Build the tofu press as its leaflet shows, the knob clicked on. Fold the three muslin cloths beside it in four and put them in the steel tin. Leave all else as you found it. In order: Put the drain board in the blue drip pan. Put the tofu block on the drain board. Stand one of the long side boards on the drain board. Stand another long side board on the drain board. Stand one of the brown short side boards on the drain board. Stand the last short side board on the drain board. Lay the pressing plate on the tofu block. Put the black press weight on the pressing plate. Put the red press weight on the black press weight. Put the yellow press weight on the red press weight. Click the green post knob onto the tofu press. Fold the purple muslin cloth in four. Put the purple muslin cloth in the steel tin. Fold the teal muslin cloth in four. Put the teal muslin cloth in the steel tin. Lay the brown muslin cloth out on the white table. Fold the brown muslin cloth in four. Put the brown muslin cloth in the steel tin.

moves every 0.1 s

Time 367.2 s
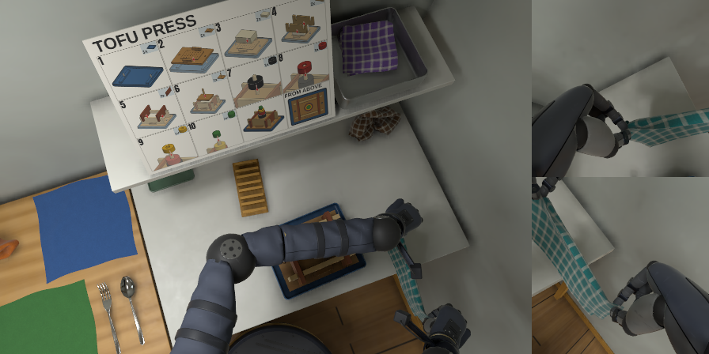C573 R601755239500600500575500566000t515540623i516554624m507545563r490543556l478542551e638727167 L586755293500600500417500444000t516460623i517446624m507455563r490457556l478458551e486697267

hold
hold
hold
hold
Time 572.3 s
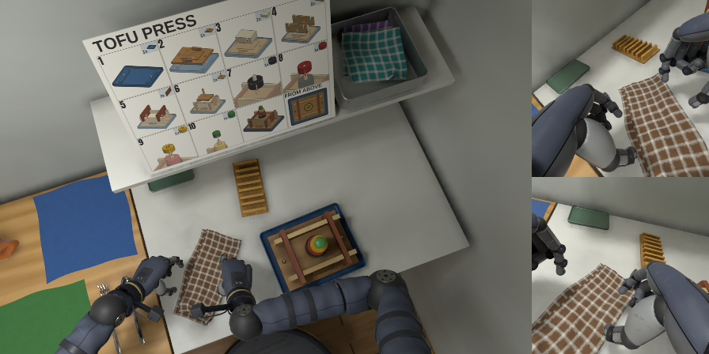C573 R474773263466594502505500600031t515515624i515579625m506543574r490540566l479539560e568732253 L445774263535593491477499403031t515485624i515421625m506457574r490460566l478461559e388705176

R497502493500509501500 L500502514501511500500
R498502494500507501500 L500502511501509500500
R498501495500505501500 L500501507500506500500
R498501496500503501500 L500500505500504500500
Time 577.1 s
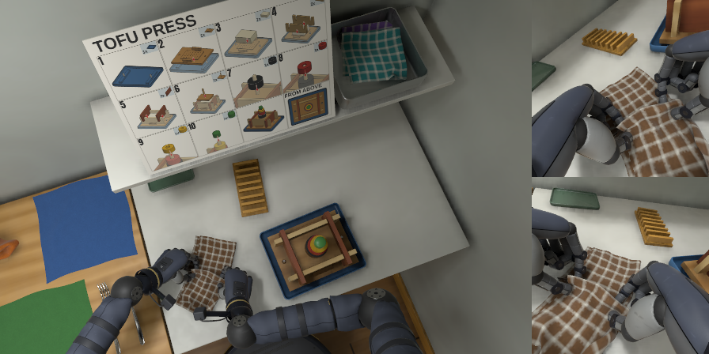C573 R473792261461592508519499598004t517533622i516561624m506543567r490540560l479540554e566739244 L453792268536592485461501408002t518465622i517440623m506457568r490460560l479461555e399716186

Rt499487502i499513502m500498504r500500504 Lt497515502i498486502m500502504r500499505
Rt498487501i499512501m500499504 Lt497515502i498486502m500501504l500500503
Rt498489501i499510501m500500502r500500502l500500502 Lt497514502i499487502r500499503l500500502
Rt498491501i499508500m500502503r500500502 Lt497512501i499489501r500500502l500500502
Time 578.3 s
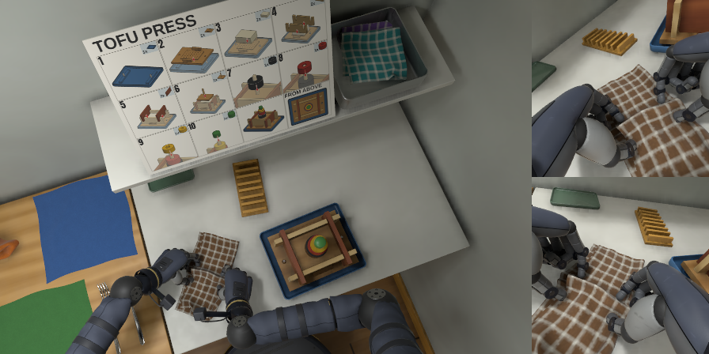C573 R473792261461592508519500598009t517531622i516566623m507544571r490540563l479540557e566739244 L453792267536592485461500408012t518472623i516434624m506457572r490460564l479461558e398716186

Ri500498500m500500497r500500497l500500498 Li502517496m500500497r500500497
Rt499499501i500501501m500500497r500500497l500500498 Lt498492498i500506499m500500497r500500497l500500498
Rt499497501i500503501m500500497r500500497l500500498 Lt498502502i499498502m500500497l500500498
Ri499503501r500501498l500501498 Lt498505502i499495502m500500497r500500497l500500498
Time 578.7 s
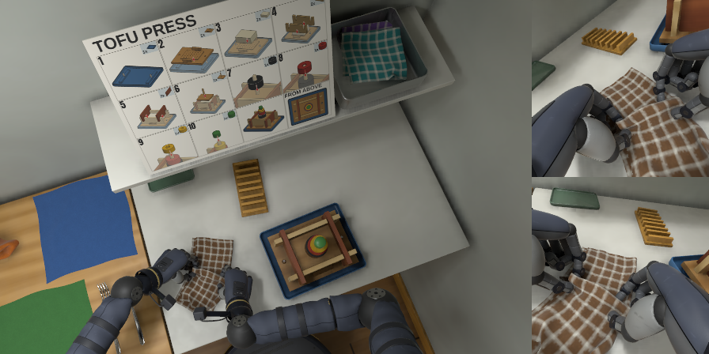C573 R473792261461592508519499598007t517533622i516565624m507544568r490540560l479540555e566739244 L453792267536592485461500408000t518461620i517444622m506457569r491460561l479461555e399716186

Rt499497501i499503501m500500499r500501500l500501500 Lt498505502i499494502r500500499
Rt499495501i499503501m500500503r500500502l500500502 Lt498509502i499492502m500500502r500500502l500500502
Rt499492501i499504501m500500506r500498503 Lt497513503i498489503m500499504r500501503l500500502
Rt499492501i499504501m500500503r500500505l501498504 Lt497514503i498488503m500499504r499500505l500499504
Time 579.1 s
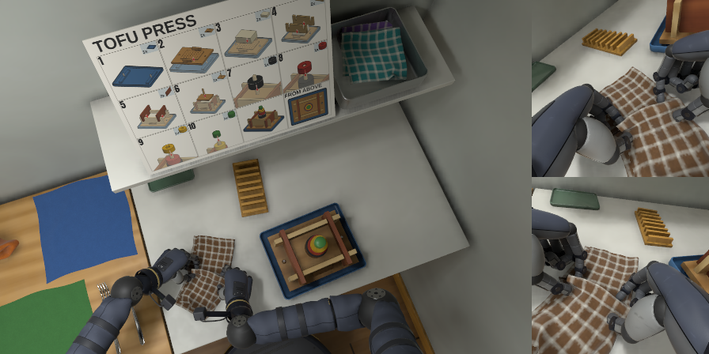C573 R473792261461592508519499598012t516528623i516567624m507543571r491539562l479540556e566739244 L453792268536592485461501408005t517467622i516438624m506456570r491460562l479461556e398716186

Rt498492501i499504501m500500502 Lt497514503i498488502m500499503l500500503
Rt498494501i499504501m500500502r499501503l500499503 Lt497512502i498490501m500500502r500499503l500500502
Rt498494502i499504501 Lt497511502i498491501m500500502l500500501
Ri499504501 Lt497510501i499493501r500500501l500500501
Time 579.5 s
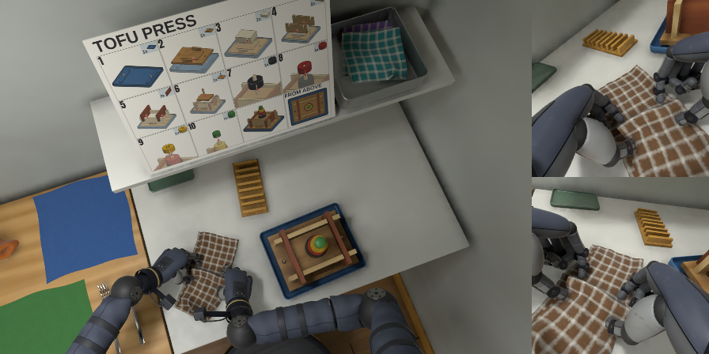C573 R473791261461592508519499598017t516524624i515570625m507543573r490540565l479539559e566739244 L453791268536592485461501408018t517475624i515429625m506456573r490460566l478460559e398716186

Rt499501500i500499500m499500502 Lt498499500i500501500m500501502
R500504500499500499500t500508498i501491498m500500499r500500499l500501499 Lt499492499i501507499m500501499r500500498l501500499
Rt500512497i502487497m500500497r500500497l501500497 Lt499486497i501512497m500500497r500500497l501500497
Rt500510498l501501497 Lt499483496i502516496m500500497
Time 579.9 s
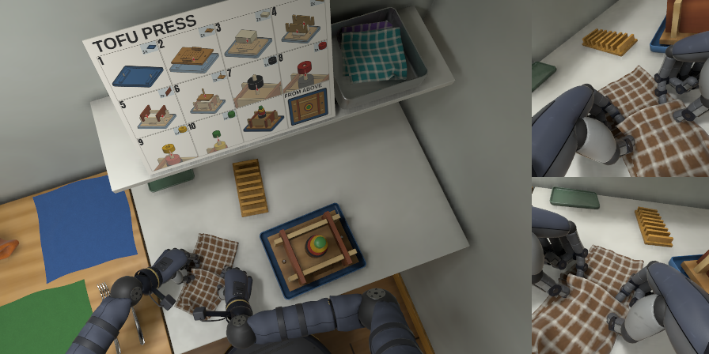C573 R473792261462592508519500598005t517532623i516561623m507543571r490540564l479539557e566739244 L453792267536592485461501408006t518467623i516437624m506456571r490460564l479460557e398716186

Ri500495499m500500497r500500497 Lt498489497i501509498m500500497r500500497l501500497
Rt499505499i500496499m500500497r500500497l501501498 Lt499493498i501507498m500500497r500500497
Rm500500497l500500498 Lt498498500i500502500m500500497l500500498
Rt499508498i501493498m500500497r500500497l500500498 Lt499495499i501505499m500500497r500500497l500500498
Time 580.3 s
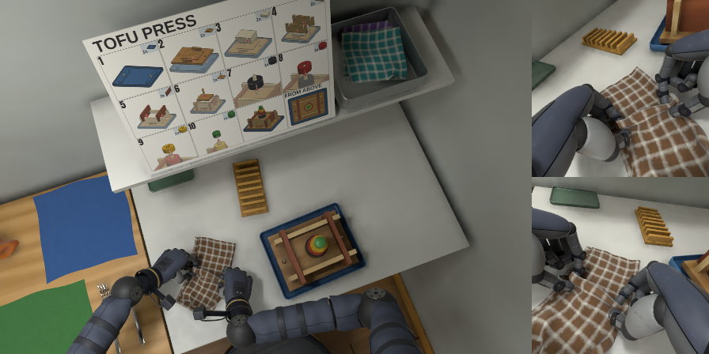C573 R473792261462592507519500598000t517537622i517557623m507543568r490540561l479540555e566739244 L453792267536592485461501408000t518460621i517443622m506456568r490460561l479460555e398716186

Rt499506499m500500497r500501497l500500498 Li500504499m500500497l500500498
Rt500508498i501493498m500500497l500501498 Lt499493498i501507498m500500497r500499497l500499498
Rr500501498l500501498 Lt498494499i500506499m500500497l500499498
Rt500509497i501492497m500501498r500501498l500501498 Lt499491497i501509497m500499498
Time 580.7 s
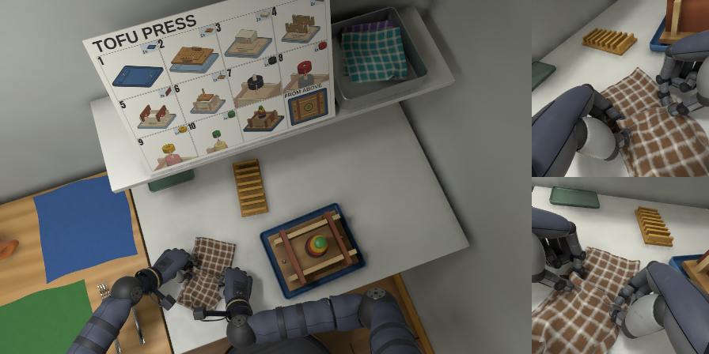C573 R473792261462592508519500598000t517539622i517555622m507543565r490541558l478541553e566739244 L453792267536592485461501408000t518459621i517443623m506456565r490459558l479460553e398716186

Rt499508498i501493498 L499503499i501509497m500499498r499499498l500499499
Rt499507498r500501499l500501499 Lt499492498i501508498l500499499
Rt499506499i501494499m500501499r500501499 Lt499495499i501505499
R500501501t499504499i500496499 Lt499496499i501504499r500498499
Rt499501500i500498500r500501499 Lt498498500i500503500
Rt499500500i500500501m500500501r500501500 Lt498500500i500501500r500499500
R500501500t499503499i501497499m500499502r500500501l501499501 Lt498497499i500503499m500500501r500500501l500500501
Rt499507498i501493498m500500501 L499503499t499493498i501507498
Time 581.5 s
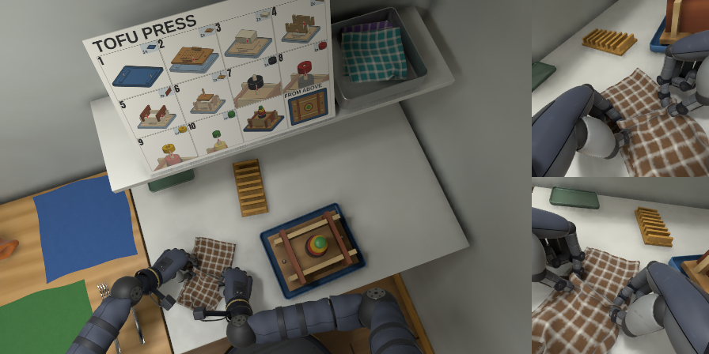C573 R473792261462592508519500598000t517539623i517554624m507545564r490542557l478541551e566739244 L453792267536592485461501408000t517459622i516443624m507455563r490457557l478458551e398716186

R500500500t499508497i501492497l501500500 L499502499
R500499500m500500499r499501499 L499501500t499493498r500500499l500500499
R500499501t499506498i501494498l500501499 Lt499492497i501508497m500500499
Rt499502500i500498500
